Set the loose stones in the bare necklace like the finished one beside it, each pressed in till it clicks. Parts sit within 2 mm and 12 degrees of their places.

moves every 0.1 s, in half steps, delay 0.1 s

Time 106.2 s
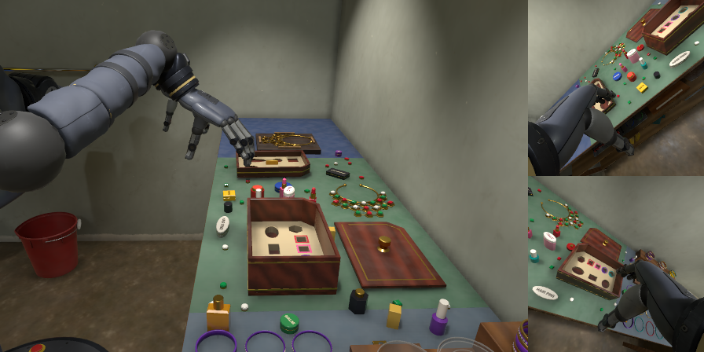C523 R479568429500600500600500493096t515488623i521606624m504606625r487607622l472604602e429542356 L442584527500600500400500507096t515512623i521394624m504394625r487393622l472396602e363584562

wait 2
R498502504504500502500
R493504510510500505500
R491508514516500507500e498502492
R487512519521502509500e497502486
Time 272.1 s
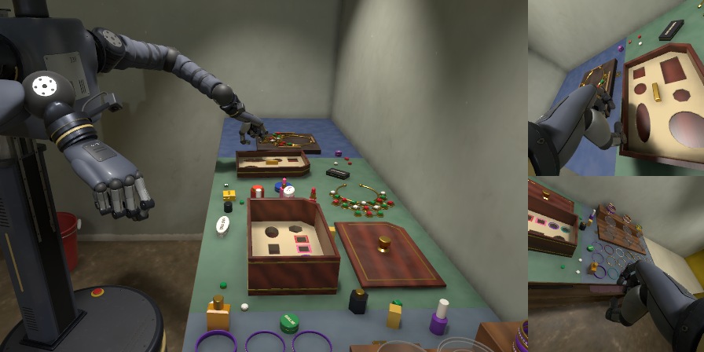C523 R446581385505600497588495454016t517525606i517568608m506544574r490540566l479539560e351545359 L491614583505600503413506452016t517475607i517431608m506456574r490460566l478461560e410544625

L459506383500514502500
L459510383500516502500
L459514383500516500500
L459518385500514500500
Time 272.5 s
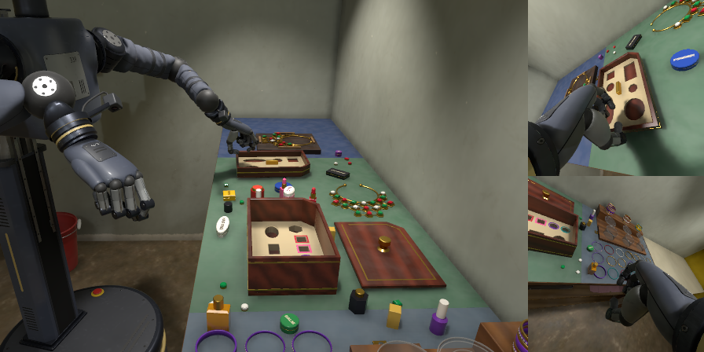C523 R446581385505600497588495454016t517525606i517568608m506544574r490540566l479539560e351546359 L482615558505600503408506462016t517475607i517431608m506456574r490460566l478461560e418553619

L458526389500514502500e543558442
L462534396498514502500e540556438
L469542414500512500500e527552444
L477548441500508500500e515544457
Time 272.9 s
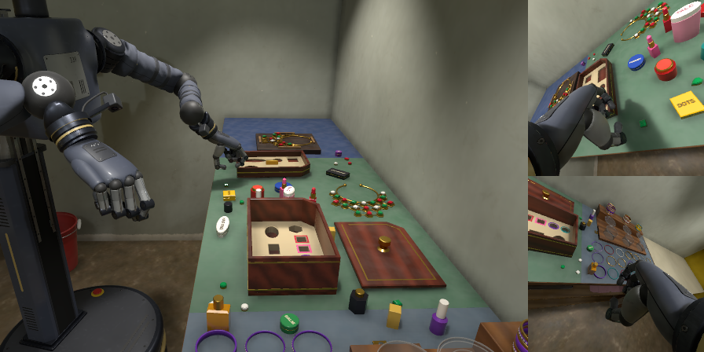C523 R446581384505600497588495454016t517525606i517568608m506544574r490540566l479539560e351546359 L474621535505600502404505471016t517475607i517431608m506456574r490460566l478461560e427565607

L488540465
L495528486500502500500
L498514496
hold
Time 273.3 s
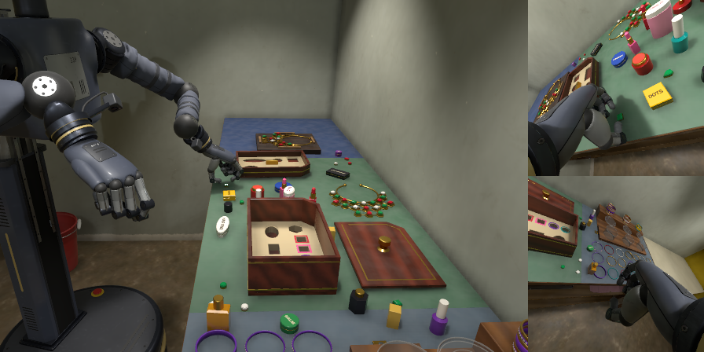C523 R446581385505600497588495454016t517525606i517568608m506544574r490540566l479539560e351546359 L471629529505600502404505474016t517475607i517431608m506456574r490460566l478461560e429573600

hold
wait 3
L504514502498506500500t501496500i501505500
L508526504498510500500
L506524504498508500500i500505500
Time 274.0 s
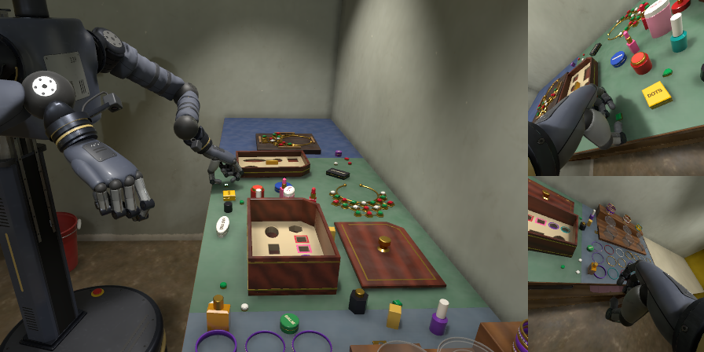C523 R446581384505600497588495454016t517525606i517568608m506544574r490540566l479539560e351546359 L472630529505600501403505476015t517474607i517433608m506456574r490460566l478461560e428573601

L502512500t500498500i500505500
Lt500498500i500505500
Lt500498501i501505500
Lt501497501i501505500
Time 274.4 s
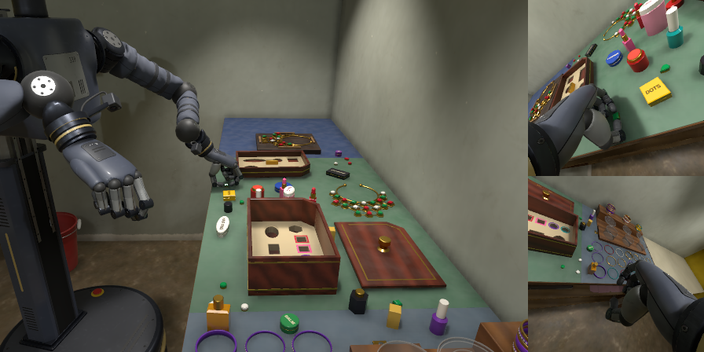C523 R446581384505600497588495454016t517525606i517568608m506544574r490540566l479539560e351546359 L472632529505600500402505479008t517470606i518439608m506456574r490460566l478461560e427573602

Lt501496501i501505500
Lt500496501i500505500
L500508502t500499500i500501499
L500506502t501497498i501503497m500500497r500500497l501499498
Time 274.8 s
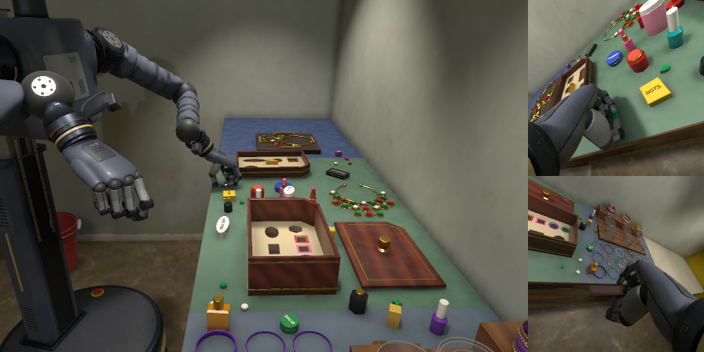C523 R446581385505600497588495454016t517525606i517568608m506544574r490540566l479539560e351546359 L473632529506600500402505479003t517468606i519443608m506456574r490460566l478461560e427573602

L500496502i501504497
L502480504t501496499i501506498m500500497r500500497l501499497
L505454510500498500500t500497499m500500497r500500497
L509434525500496500500m500500497r500500497l500500498
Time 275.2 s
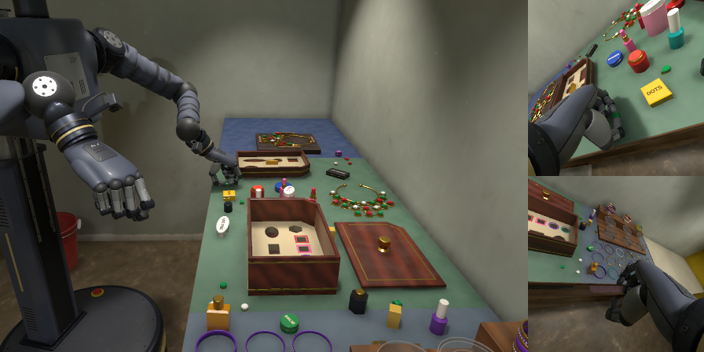C523 R446581385504600497588495454016t517525606i517568608m506544574r490540566l479539560e351546359 L473631529505600500402505479002t518467606i519443608m507456571r490460563l479460557e427572602

L527432558500490500500t499497498m500500497r500500497l500500498e496446538
L543444591500482500500
L552462611500478500500m500500497r500499497l500499498
L553478617500478502500
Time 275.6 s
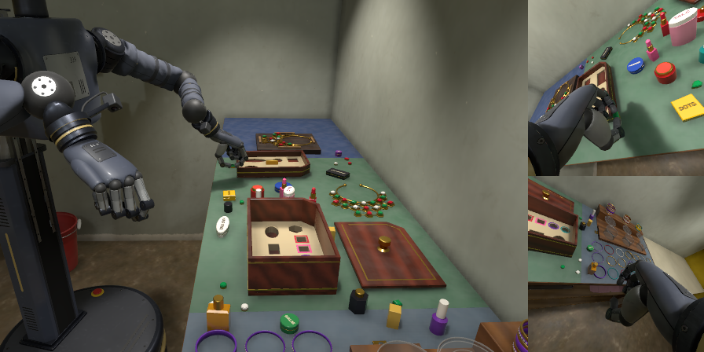C523 R446581384505600497588495454016t517525606i517568608m506544574r490540566l479539560e351546359 L478618541505600501404505472002t518467606i519443609m507456568r490460560l479460555e426562610

L553488617500478500500m500500497r500499498l500499498
L553492617500478500500
L555496619500478500500m500499498r499499498l500499498
L555498619500476500500
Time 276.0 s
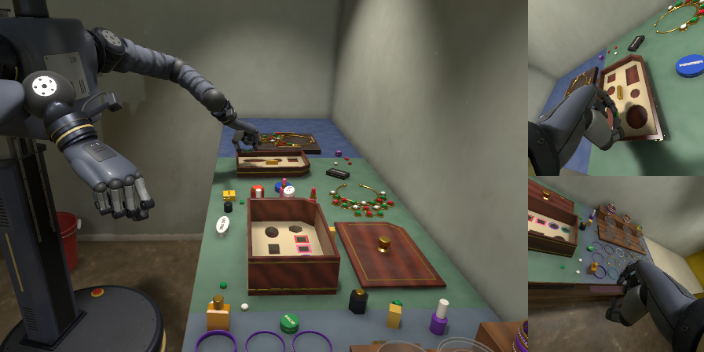C523 R446581385505600497588495454016t517525606i517568608m506544574r490540566l479539560e351546359 L489615566504600501410505457002t518466606i519443609m507456564r490459557l478459553e418552619

L555502619502476498500e487476513
L553506617502478498500r500498499e494482508
L553506617500478500500e500492502
L553510617500478500500e506502496
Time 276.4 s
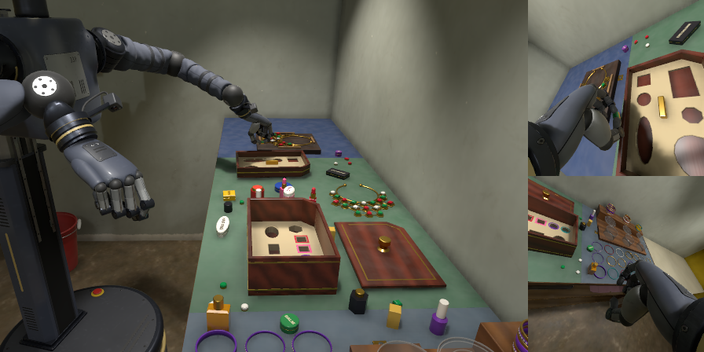C523 R446581385505600497588495454016t517525606i517568608m506544574r490540566l479539560e351545359 L501615591504600503419505442002t518466606i519443609m507455563r490458556l478458551e415547622

L555512617500478498500e517512489
L553516613502478498500e523516483
L544522599502480500500
L537524578500484500500
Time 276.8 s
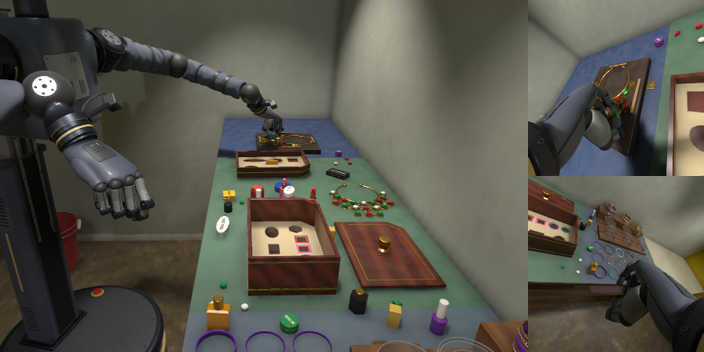C523 R446581385505600497588495454016t517525606i517568608m506544574r490540566l479539560e351545359 L512618616504600503429504429002t518466606i519443609m507455563r490457555l478458551e418549620

L525524552500490498500
L514524529502494498500
L505522510
L502516500
